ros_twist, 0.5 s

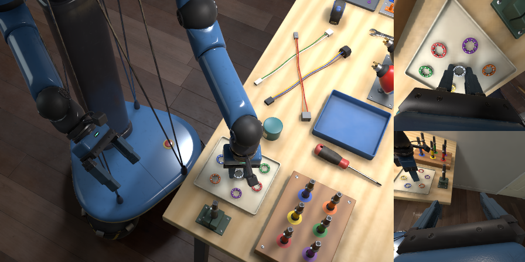R 388 -207 189, 83 17 -53, 41 -83 38, 94. L 521 60 16, 1 -1 -100, -65 -76 0, 29. Base. Camera 841 -394 1179, -37 34 -87, 67 74 1

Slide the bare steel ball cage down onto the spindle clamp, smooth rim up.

right_twist: {linear: {x: 0.000, y: 0.000, z: 0.000}, angular: {x: 0.00, y: 0.00, z: 0.00}}
right_gripper: {position: 0.094}
left_twist: {linear: {x: 0.003, y: -0.008, z: 0.074}, angular: {x: 0.00, y: 0.00, z: 0.00}}
left_gripper: {position: 0.021}
cmd_vel: {linear: {x: 0.000, y: 0.000}, angular: {z: 0.000}}
